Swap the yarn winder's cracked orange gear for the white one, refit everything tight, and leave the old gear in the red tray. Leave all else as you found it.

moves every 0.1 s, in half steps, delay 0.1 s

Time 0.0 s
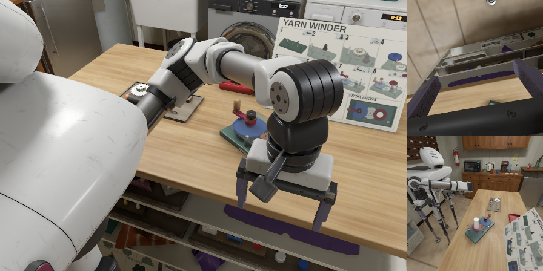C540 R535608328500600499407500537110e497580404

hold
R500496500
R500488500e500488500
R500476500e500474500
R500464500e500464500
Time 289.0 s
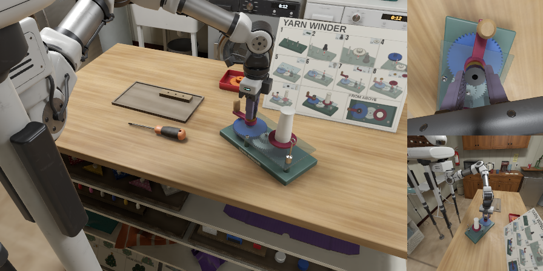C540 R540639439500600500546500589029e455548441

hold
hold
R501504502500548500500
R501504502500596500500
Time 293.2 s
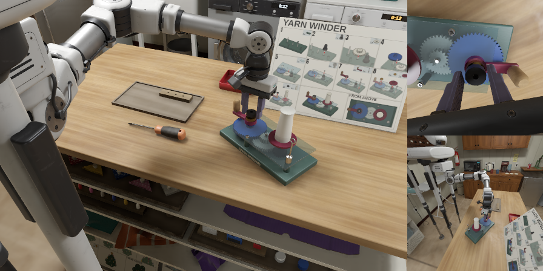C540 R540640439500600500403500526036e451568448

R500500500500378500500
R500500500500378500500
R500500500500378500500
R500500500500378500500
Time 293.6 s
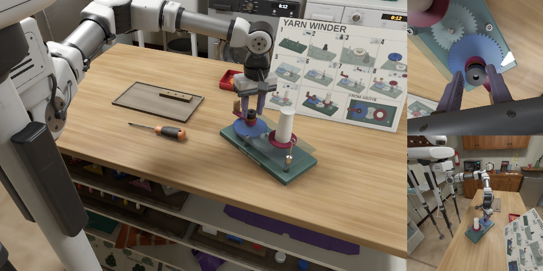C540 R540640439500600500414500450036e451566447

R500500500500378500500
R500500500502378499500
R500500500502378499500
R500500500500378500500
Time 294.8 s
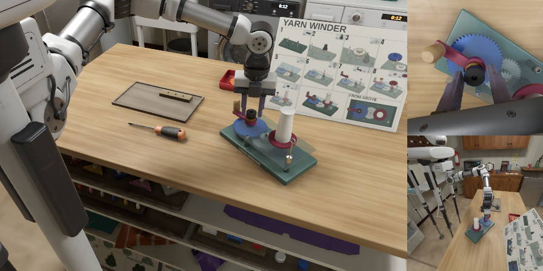C540 R540640439500600500600500509036e453554444

R500500500500428500500
R500500500500474500500
R500500500
hold
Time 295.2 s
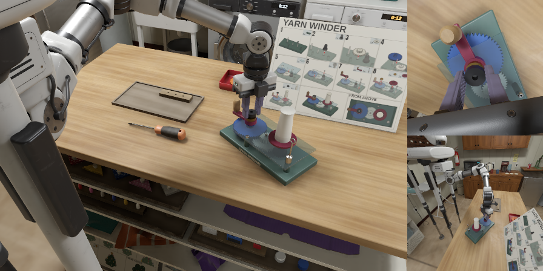C540 R539640439500600500592500539029e454553443

hold
R502500499500508500500
R502500499500550500500
R502500499500596500500
R502500499500618500500
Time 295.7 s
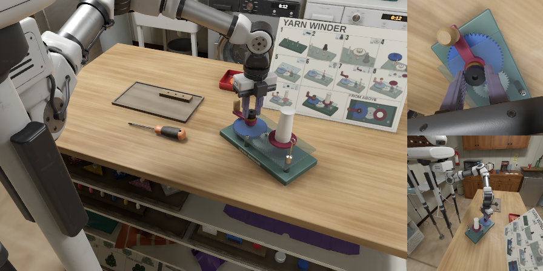C540 R539640439500600500599500516029e453555444

R502500499499622498500
R502500499499624498500
R502500499500624500500
R502500499498624501500
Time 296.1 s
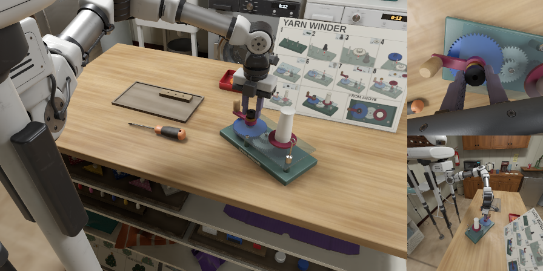C540 R539640439500600500567500425029e452559446

R502500499498624501500
R502500499500622500500
R502500499499622498500
R502500499498624501500
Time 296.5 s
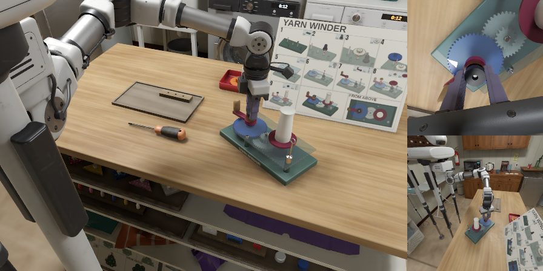C540 R539640439500600500483500401029e451563447

R502500499498624501500
R502500499498622501500
R502500499498622501500
R502500499498624501500
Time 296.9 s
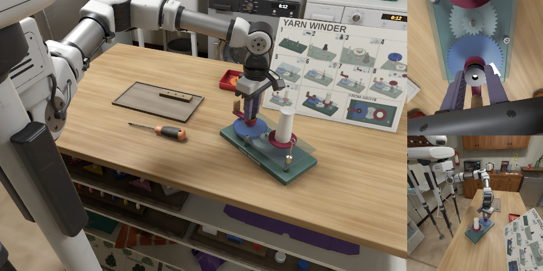C540 R539640439500600500412500452029e451566447

R502500499498624501500
R502500501498622501500
R502500501498622501500
R502500501500624500500
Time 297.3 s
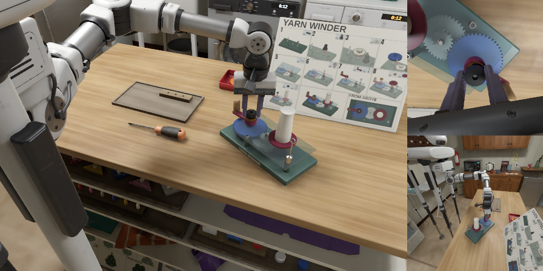C540 R539640439500600500404500528029e450569448

R502500501500624500500
R502500501500622500500
R502500501500614500510
R502500501500572500507
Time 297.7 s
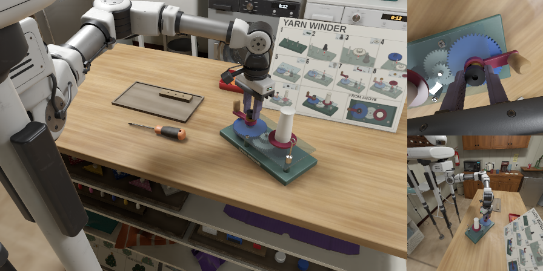C540 R539640439500600499471501596029e450571448

R502500499502528499500
hold
hold
hold
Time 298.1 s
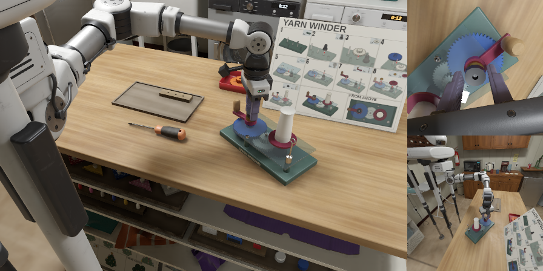C540 R540640439500600500483500599036e450571448

hold
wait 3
R501498502
hold
hold
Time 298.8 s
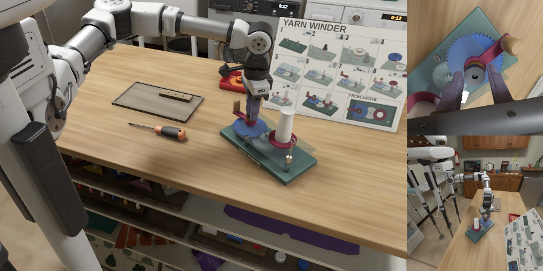C540 R540640439500600500483500599036e450571448

hold
R500500500500450500500
R500500500500400500500
R500500500500380500500
R500500500500378500500
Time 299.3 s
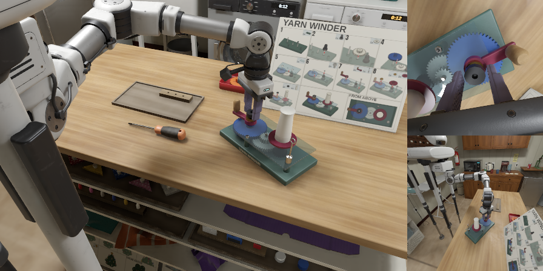C540 R540640439500600500441500580036e451570448

R498500501500378500500
R498500501500378500500
R500500500500378500500
R502500499500378500500
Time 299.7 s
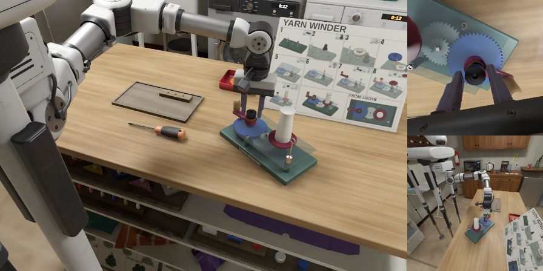C540 R539640439500600500400500504036e451568448

R500500500502378499500
R498500501502378499500
R499500498500378500500
R500500500499378498500
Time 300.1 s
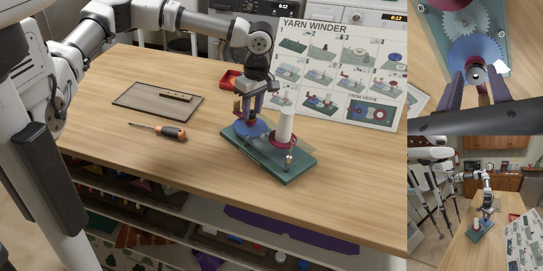C540 R539640439500600500435500424036e451565447

R500500500500378500500
R500500500500378500500
R502500499502378499500
R500500500502378499500
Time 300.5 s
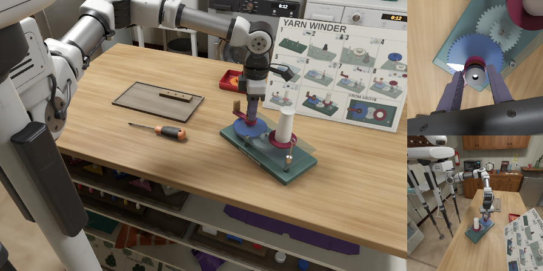C540 R540640439500600500519500402036e452561446

R500500500500378500500
R500500500500378500500
R500498500500378500500
R500500500500378500500
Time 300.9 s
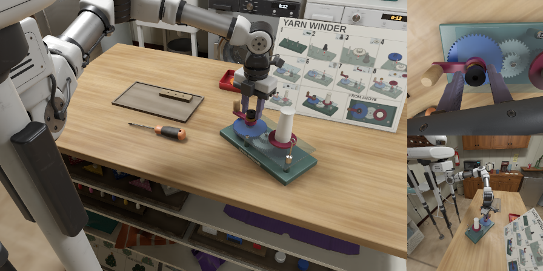C540 R540640439500600500589500454036e453557445

R500500500500378500500
R500500500500386500484
R500500500502428499500
R500500500
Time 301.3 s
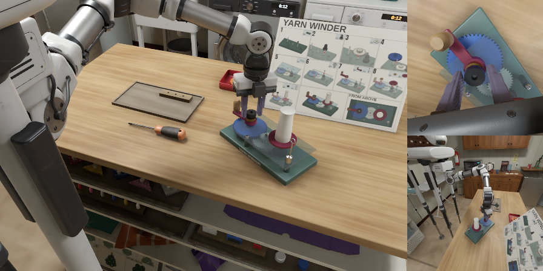C540 R540640439500600500592500538036e454553444

R500500500500496500500
hold
hold
R501500502500510500500
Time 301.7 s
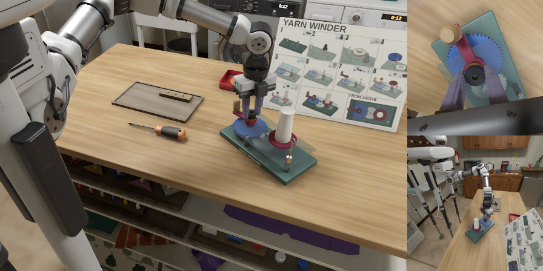C540 R539640439500600500592500540028e454553444

R501500502500550500500
R501500502500596500500
R500500500498618501500
R500500500498622501500
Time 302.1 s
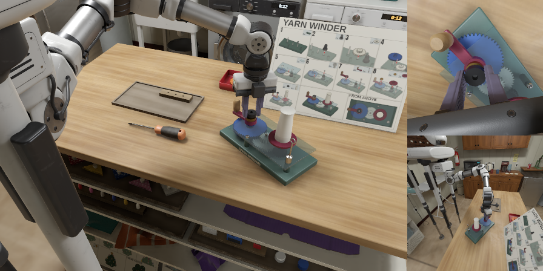C540 R539640439500600500600500494028e453556445

R500500500500622500500
R501500502500622500500
R501500502500622500500
R501500502500622500500
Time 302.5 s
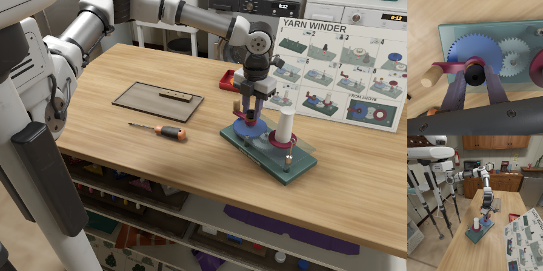C540 R539640439500600500548500412028e452561446

R500500500500624500500
R500500500500622500500
R501500502500622500500
R501500502500622500500
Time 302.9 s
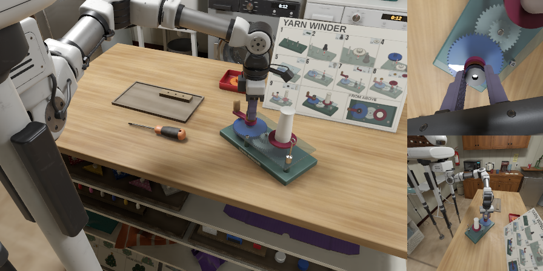C540 R539640439500600500461500408028e451564447

R501500502500622500500
R501500502500622500500
R501500502500622500500
R501500502500622500500
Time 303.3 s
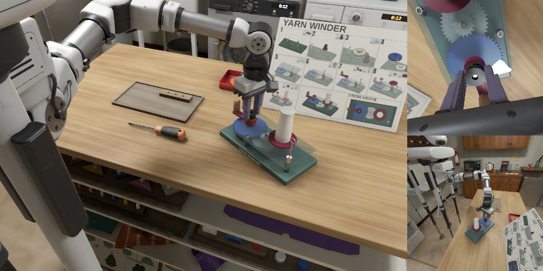C540 R539640439500600500404500473028e450567448

R501500502500622500500
R502500501500622500500
R502500501500622500500
R502500501500622500500
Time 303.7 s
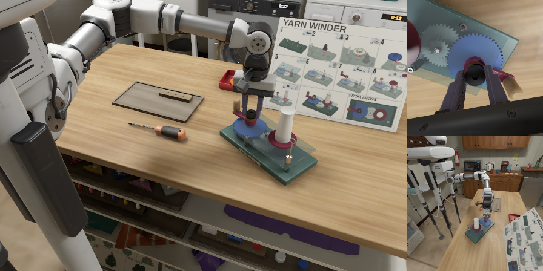C540 R539640439500600500413500549028e450570448

R502500501500622500500
R502500501500614500510
R502498501500572500508
R502498501500528500500
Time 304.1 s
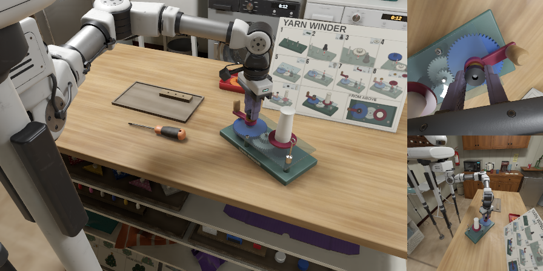C540 R539640439500600499481501598028e450571448

hold
hold
hold
hold
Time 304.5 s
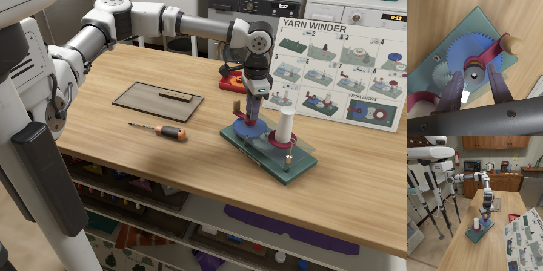C540 R540640439500600500483500599036e450571448

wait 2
R500500500500450500500
R500500500502400499500
R500500500502380499500
R500500500500378500500
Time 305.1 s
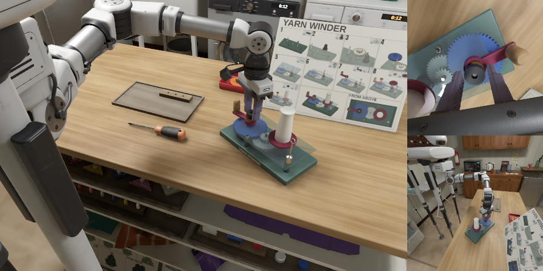C540 R540640439500600500441500581036e450570448

R498500501500378500500
R498500501500378500500
R499500498500378500500
R502500499500378500500
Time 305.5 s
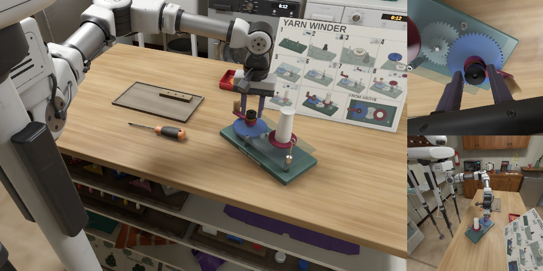C540 R539640439500600500400500504036e451568448

R500500500500378500500
R500500500500378500500
R500500500500378500500
R500500500502378499500
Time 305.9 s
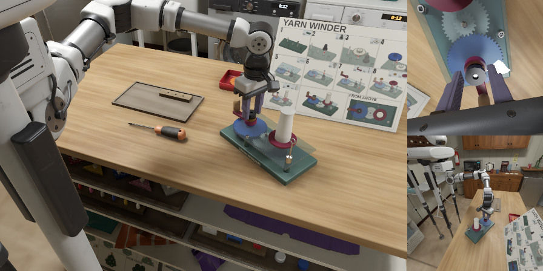C540 R540640439500600500444499417036e451565447

R500500500502378499500
R500500500500378500500
R500500500500378500500
R500500500502378499500
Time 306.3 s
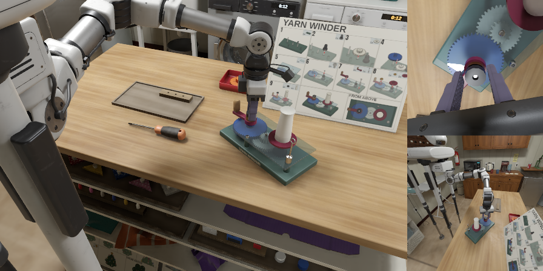C540 R540640439500600500519500402036e452562446

R500500500502378499500
R500500500500378500500
R500500500500378500500
R500500500500378500500
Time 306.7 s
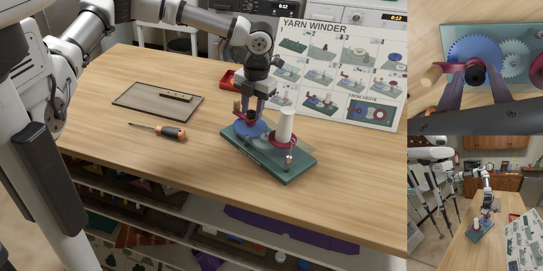C540 R540640439500600500589500454036e453558445

R500498500502378499500
R498500501502386499484
R500500500500428500500
hold
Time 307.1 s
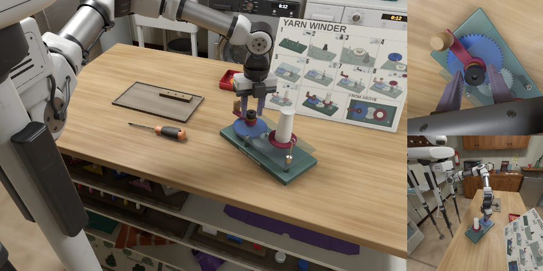C540 R539640439500600500594500535036e454553444

R500500500500496500500
hold
hold
R502500499500508500500
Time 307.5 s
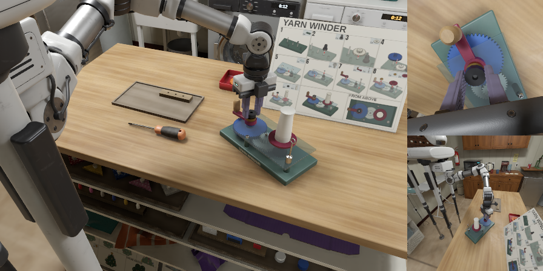C540 R539640439500600500592500540028e454553444

R502500499500550500500
R502500499499596498490
R500500500499618498500
R500500500500622500500
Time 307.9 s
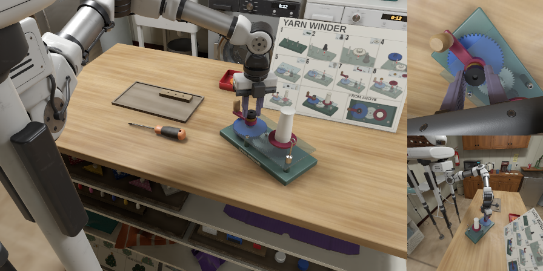C540 R539640439500600500600500494028e453556445

R500500500498622501500
R500500500498622499500
R500500500498622499500
R500500500500622500500
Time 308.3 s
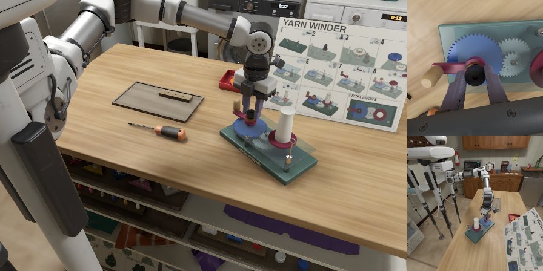C540 R539640439500600500558500418028e452561446

R500500500498622501500
R500500500498622501500
R500500500498622501500
R500500500498622501500
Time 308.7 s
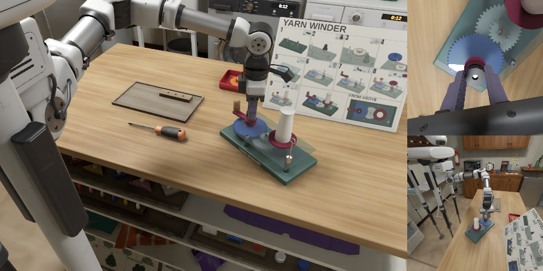C540 R539640439500600500472500404028e451564447

R501500502498622501500
R501500502498622501500
R501500502501622502500
R501500502501622502500
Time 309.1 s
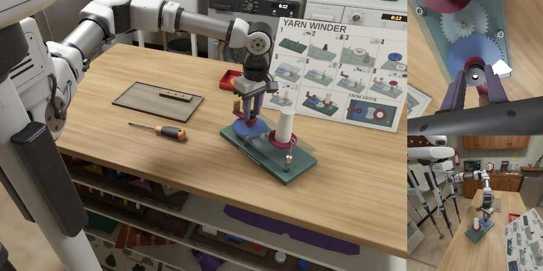C540 R539640439501600500404501473028e450567448

R501500502501622502500
R501500502501622502500
R501500502501622502500
R502500501501622502500
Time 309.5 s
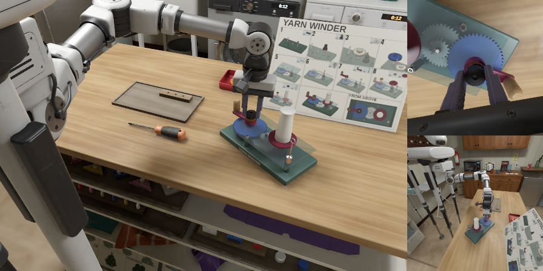C540 R539640439501600500413501549028e450570448

R502500501501622502500
R502500501500614500510
R502500501500574500508
hold
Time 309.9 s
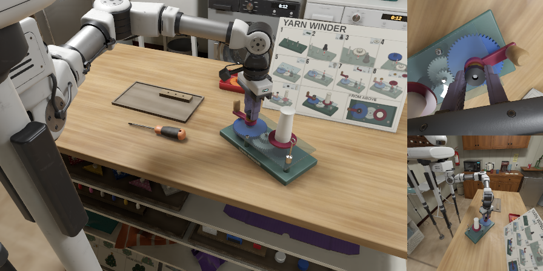C540 R539640439500600499481501598028e450571448

R502500501502504499500
hold
hold
hold
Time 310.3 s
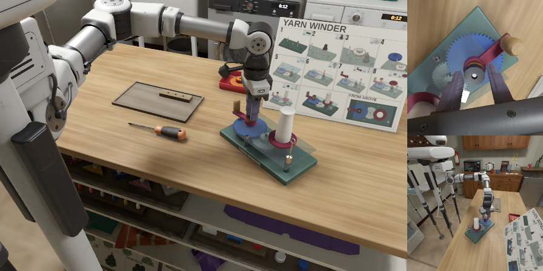C540 R540640439500600500483500599036e450571448

hold
R500500500500454500500
R500500500500408500500
R500500500500390500500
R500500500500388500500
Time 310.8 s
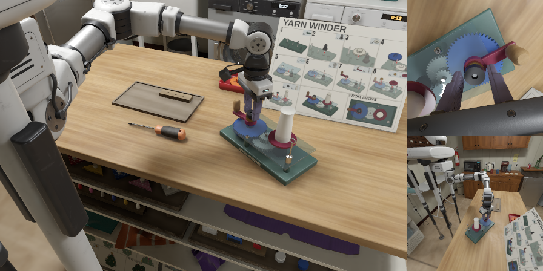C540 R540640439500600500444500583036e450570448

R500500500500388500500
R500500500500388500500
R500500500500388500500
R500500500500388500500
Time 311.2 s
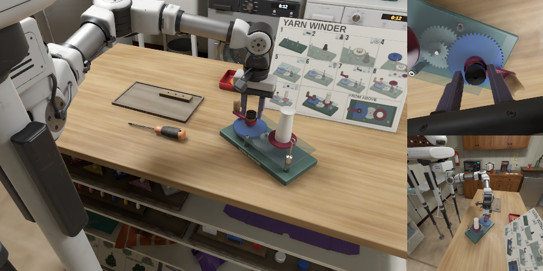C540 R540640439500600500401500515036e451568448

R500500500500388500500
R500500500500388500500
R500500500500388500500
R500500500500388500500
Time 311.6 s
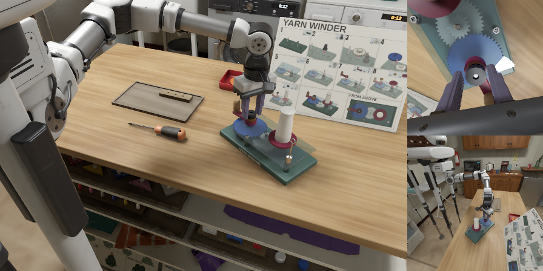C540 R540640439500600500422500437036e451566447

R500500500500388500500
R500500500502388499500
R500500500502388499500
R499500498500388500500
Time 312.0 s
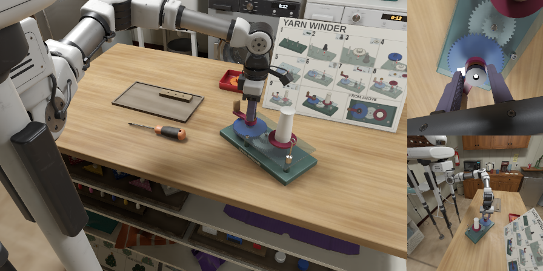C540 R540640439500600500494500400036e452563447

R500498500500388500500
R500498500500388500500
R500500500500388500500
R500500500502388499500
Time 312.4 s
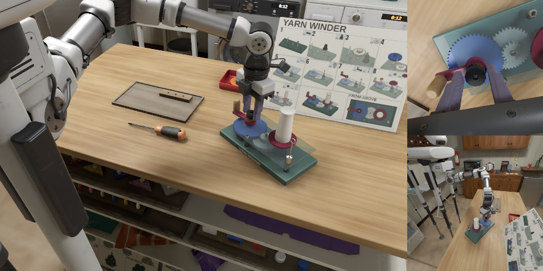C540 R540640439500600500569500428036e452560446

R500500500502388499500
R500500500500388500500
R501500502500388500500
R500500500500396500484
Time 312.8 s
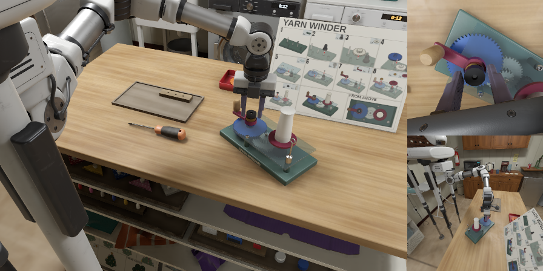C540 R540640439500600500600500502036e453555444

R500500500500434500500
R500500500500474500500
hold
hold
